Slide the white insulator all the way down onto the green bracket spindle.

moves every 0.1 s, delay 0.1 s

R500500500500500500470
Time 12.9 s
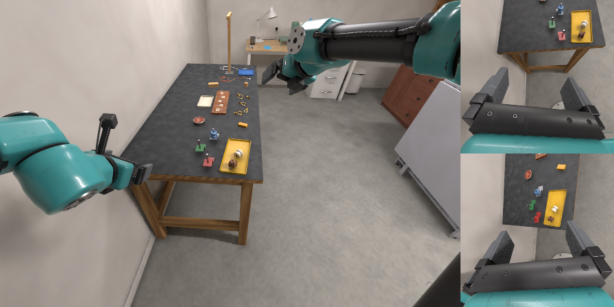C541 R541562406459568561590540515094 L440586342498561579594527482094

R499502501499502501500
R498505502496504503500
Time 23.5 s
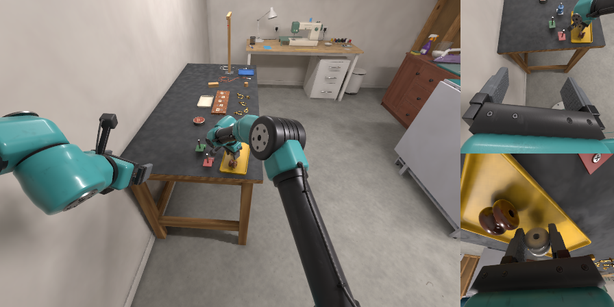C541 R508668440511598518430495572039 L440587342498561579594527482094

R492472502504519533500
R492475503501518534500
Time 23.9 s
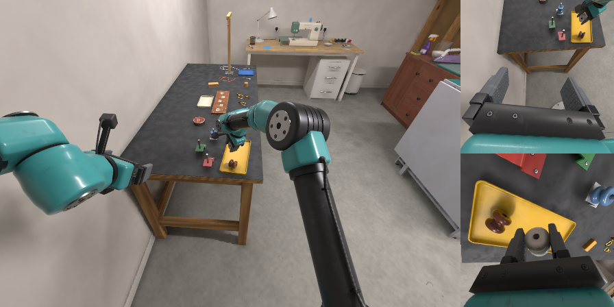C541 R504654441468591526466463586039 L440586342498561579594527482094

R486481504495513531500
R484483505493512531500
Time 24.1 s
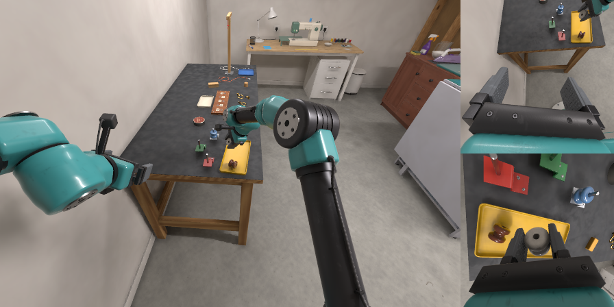C541 R501650442450582529485459590039 L440586342498561579594527482094

R480486507490511533500
R478491508489509535500
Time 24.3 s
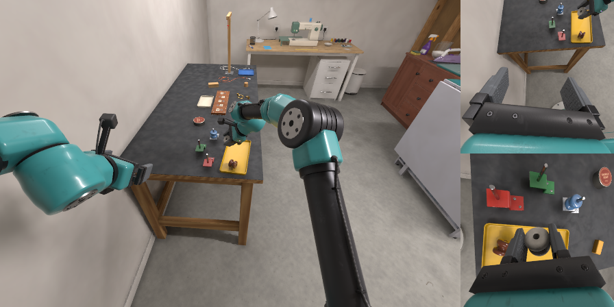C541 R497646443435570530503463593039 L440586342498561579594527482094

R477495508487507535500
R478497508486506534500
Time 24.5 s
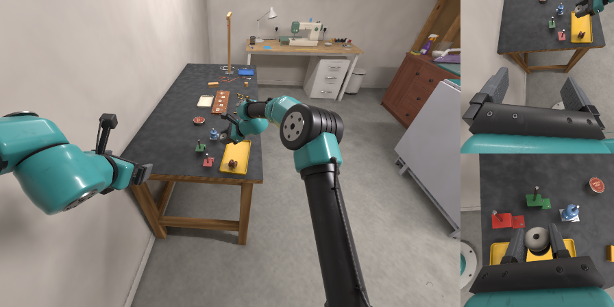C541 R492644444421554529517475595039 L440586342498561579594527482094

R482500507488503528500
R487501506491502522500
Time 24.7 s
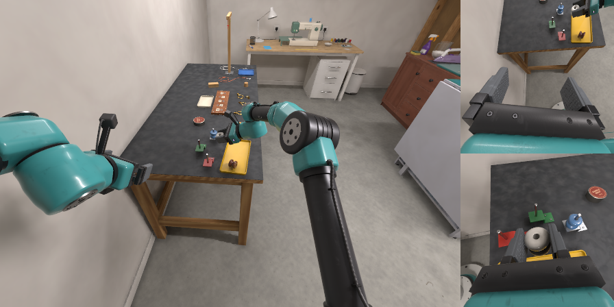C541 R487644446411537527525490596039 L440586342498561579594527482094

R491503504495501513500
R495504502
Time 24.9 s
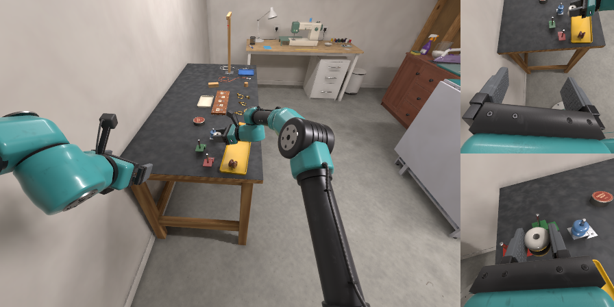C541 R485644447408528527527498596039 L440586342498561579594527482094

R498502501
hold
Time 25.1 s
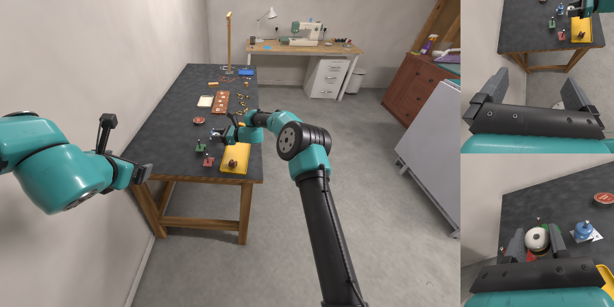C541 R484645447407524526527500596039 L440586342498561579594527482094

hold
hold
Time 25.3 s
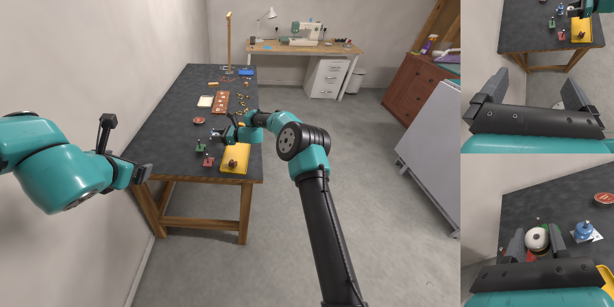C541 R484645447407524526527500596039 L440586342498561579594527482094

R495501501
R490501502
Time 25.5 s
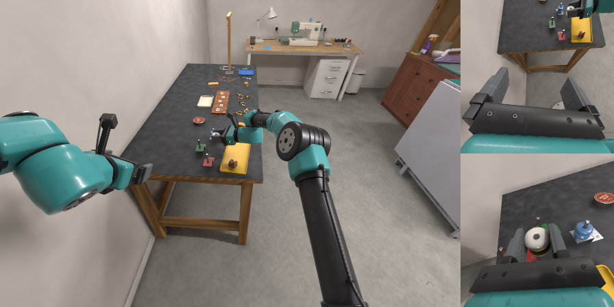C541 R483645448407524526527500596039 L440586342498561579594527482094

R482501504
R476500506
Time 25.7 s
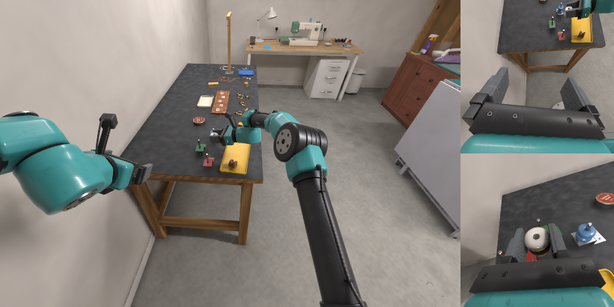C541 R479645449407524526527500596039 L440586342498561579594527482094

R473501507
R474501507
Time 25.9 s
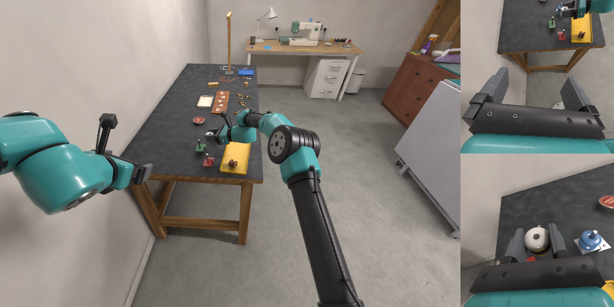C541 R473646450407525526527500596039 L440586342498561579594527482094

R473501507
R475502507500500500500
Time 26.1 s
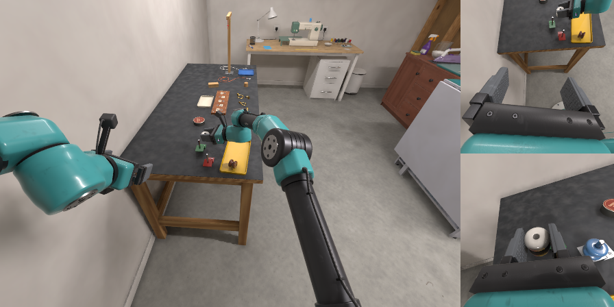C541 R469646451407525526527500596039 L440586342498561579594527482094

R481504505
R487504503
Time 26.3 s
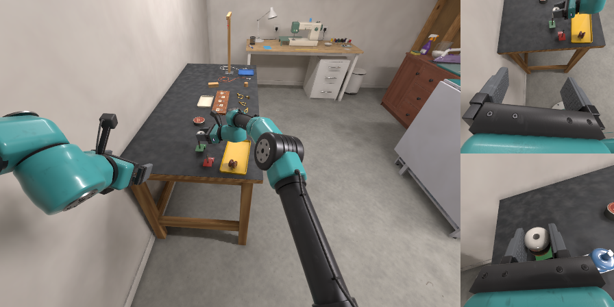C541 R463647453407525526527500596039 L440586342498561579594527482094

R493504502
R497503501
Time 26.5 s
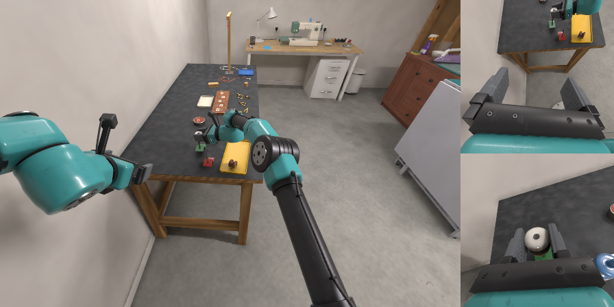C541 R461647453407525526527500596039 L440586342498561579594527482094

hold
hold
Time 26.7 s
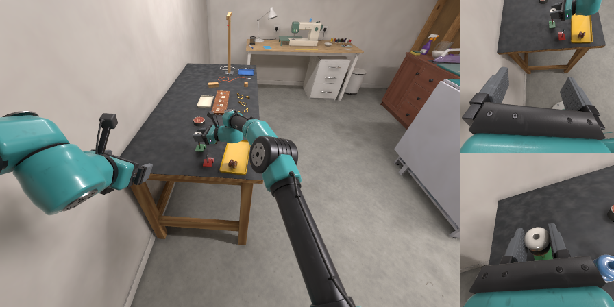C541 R461648453407525526527500596039 L440586342498561579594527482094

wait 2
R500502500
R500503500
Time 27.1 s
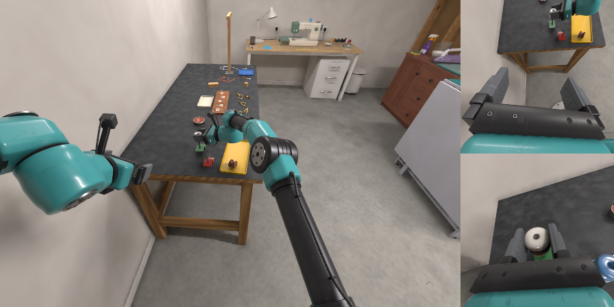C541 R461648453407525526527500596039 L440586342498561579594527482094

R500505500
R501505500
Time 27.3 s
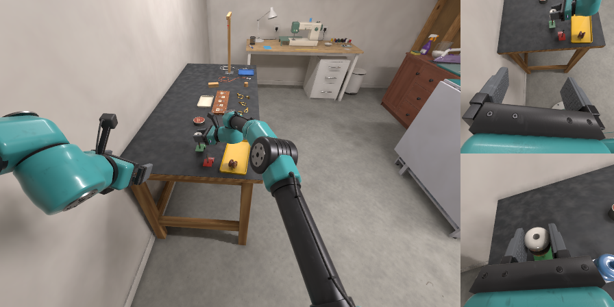C541 R461649453407525526527500596039 L440586342498561579594527482094

R501505500
R500505500
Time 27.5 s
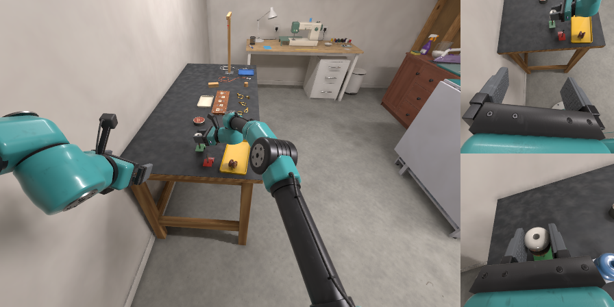C541 R461650453407524526527500596039 L440586342498561579594527482094

R500507500500500500500
R501505500
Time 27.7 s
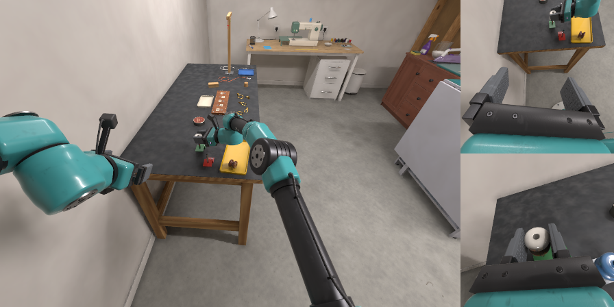C541 R461652453407524526527500596039 L440586342498561579594527482094

R501505500
R501506500
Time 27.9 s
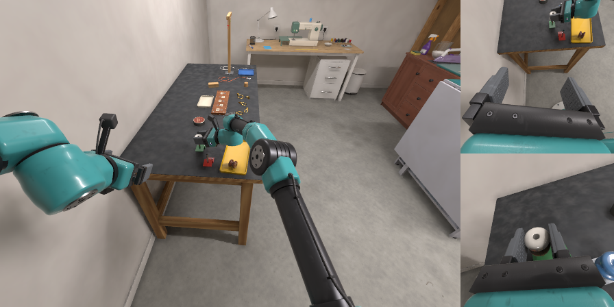C541 R461653453406524526527500596039 L440586342498561579594527482094

R501506500
R500506500
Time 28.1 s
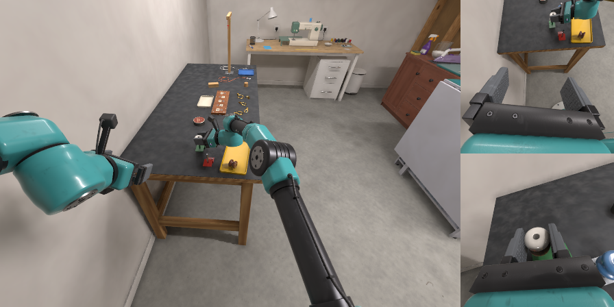C541 R461654453406524526527500596039 L440586342498561579594527482094

R500506500
R501505500
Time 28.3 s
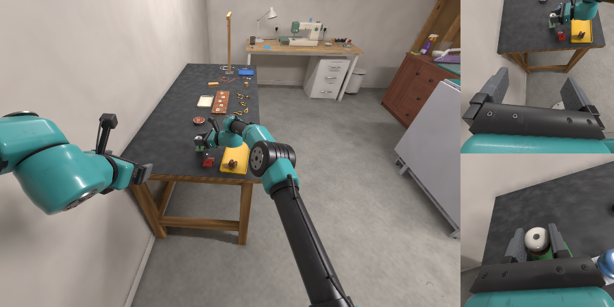C541 R461655453407524526527500596039 L440586342498561579594527482094

R501504500
R501505500
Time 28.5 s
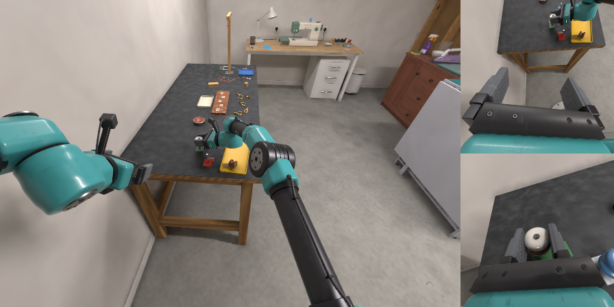C541 R461656453406524526527500596039 L440586342498561579594527482094

R500505500
R500506500
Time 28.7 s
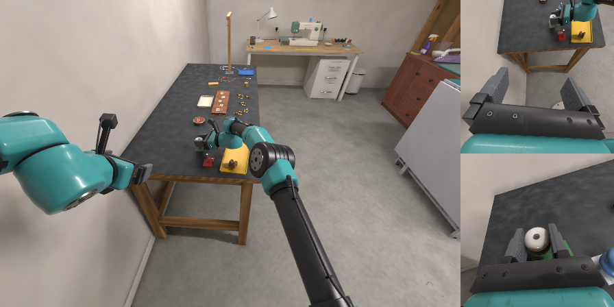C541 R461657453407524526527500596039 L440586342498561579594527482094

R501505500
R501505500
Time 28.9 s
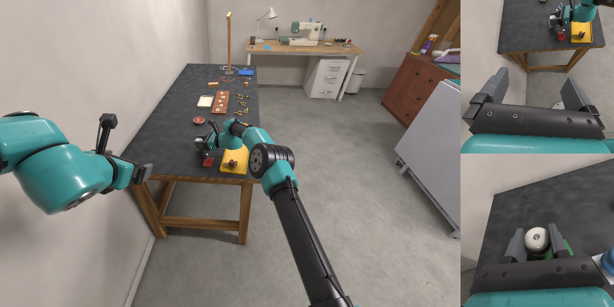C541 R461659453407524526527500596039 L440586342498561579594527482094

R501505500
R501506500
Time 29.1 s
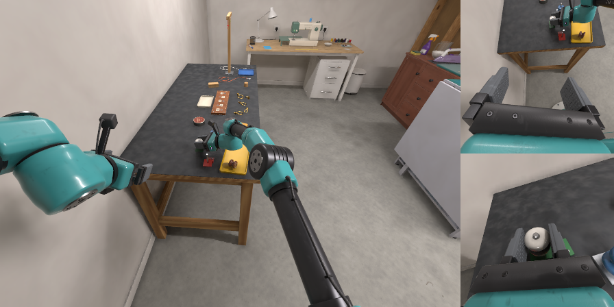C541 R461660453407524526527500596039 L440586342498561579594527482094

R501505500
R501505500
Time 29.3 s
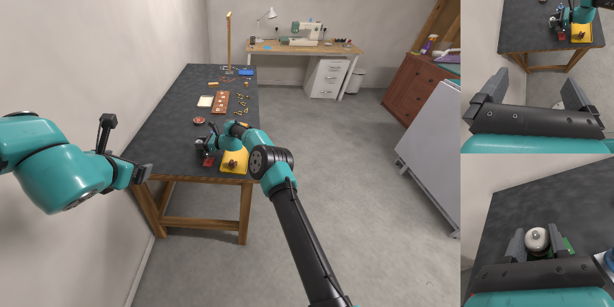C541 R461661453407524526527500596039 L440586342498561579594527482094

R501505500
R501505500
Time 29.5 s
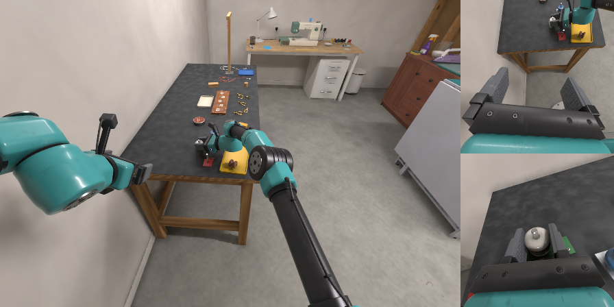C541 R461662453407524526527500596039 L440586342498561579594527482094

R501505500
R501504500
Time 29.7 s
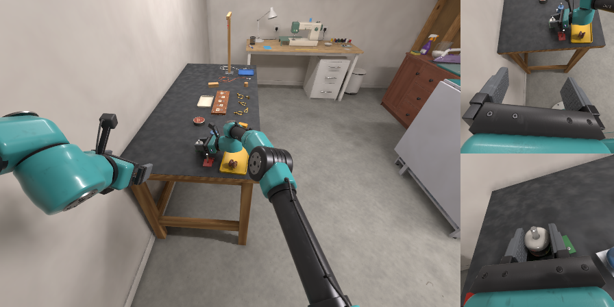C541 R461663453406524526527500596039 L440586342498561579594527482094

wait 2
R501502499
R501500499500500500513
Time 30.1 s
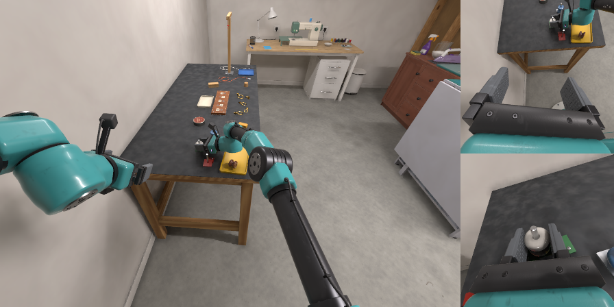C541 R461663453406524526527500596039 L440586342498561579594527482094

hold
hold
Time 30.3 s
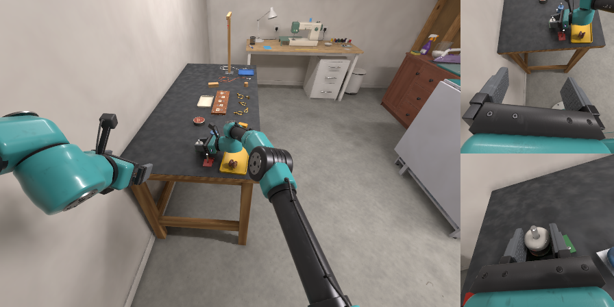C541 R461663453407524526527500596051 L440586342498561579594527482094

hold
R500500500500500500512
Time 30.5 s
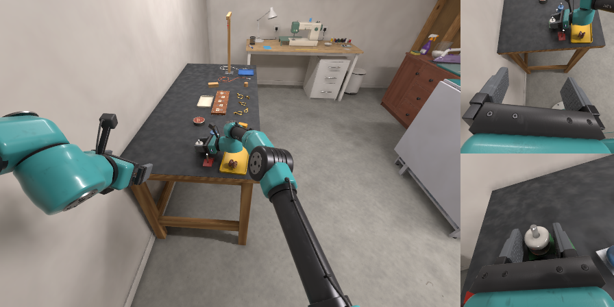C541 R461663453406524526527500596052 L440586342498561579594527482094

R503498499
R509495498
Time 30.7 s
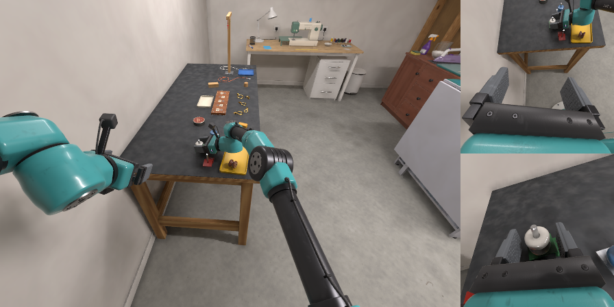C541 R462663453406524526527500596064 L440586342498561579594527482094

R519487495
R527480493500500500530
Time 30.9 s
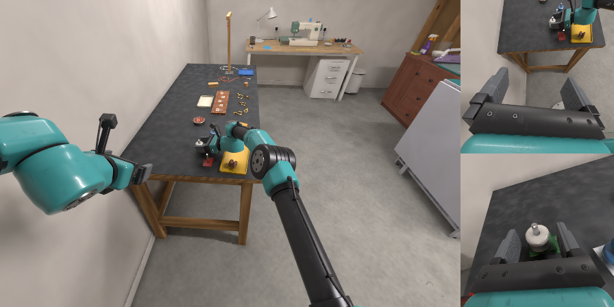C541 R464662452407524526527500596064 L440586342498561579594527482094

R530474492
R528471492
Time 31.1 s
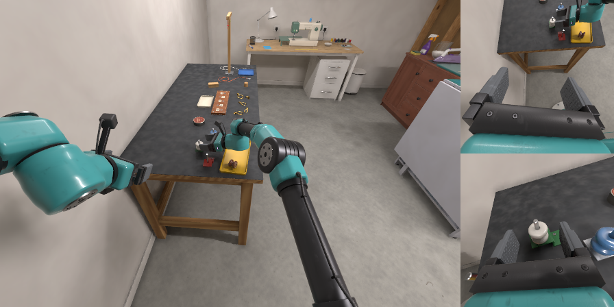C541 R471657451407524526527500596077 L440586342498561579594527482094

R524469493
R518474495
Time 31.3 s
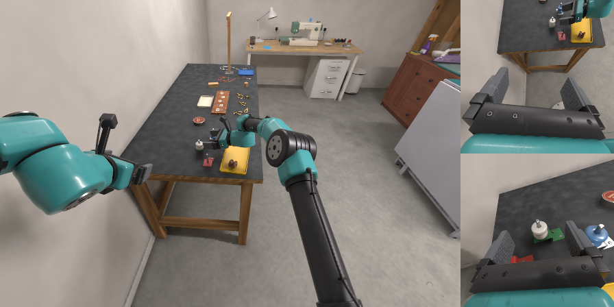C541 R477650449407524527527500596094 L440586342498561579594527482094

R511482497
R506492498
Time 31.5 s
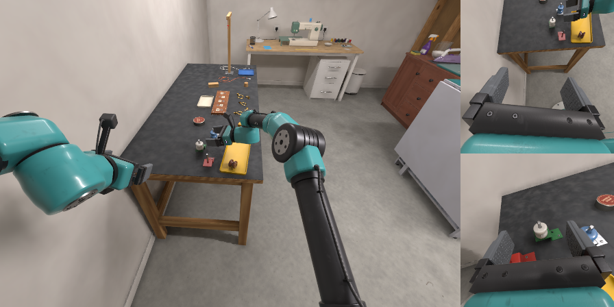C541 R480644448407524526527500596094 L440586342498561579594527482094

R502497499
hold
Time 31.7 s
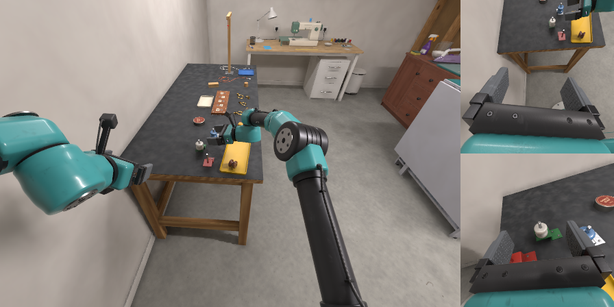C541 R481643448407524526527500596094 L440586342498561579594527482094

hold
R500500500
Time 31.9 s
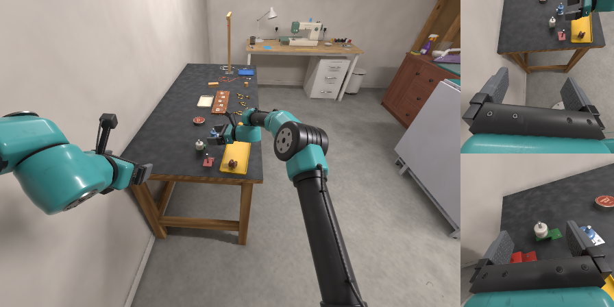C541 R481643448407524526527500596094 L440586342498561579594527482094

hold
hold
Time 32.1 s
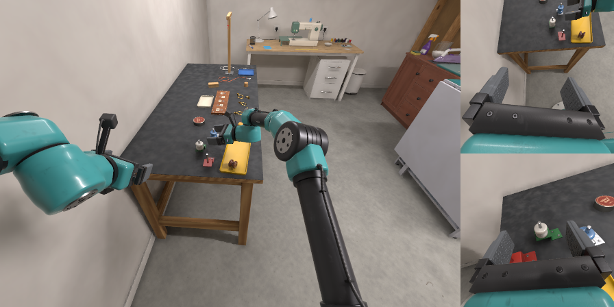C541 R481643448407524526527500596094 L440586342498561579594527482094

hold
hold
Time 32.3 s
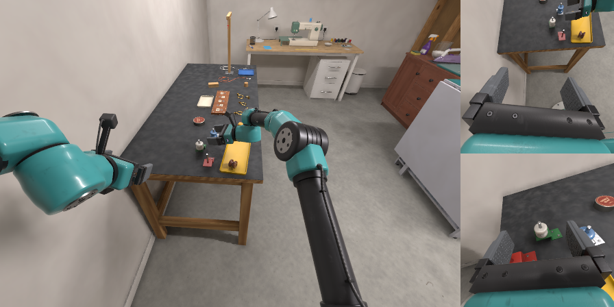C541 R481643448407524526527500596094 L440586342498561579594527482094

hold
hold
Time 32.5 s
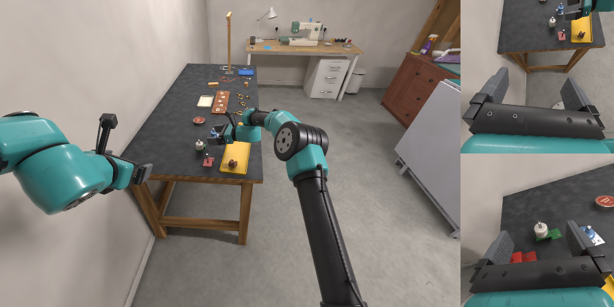C541 R481643448407524526527500596094 L440586342498561579594527482094

done
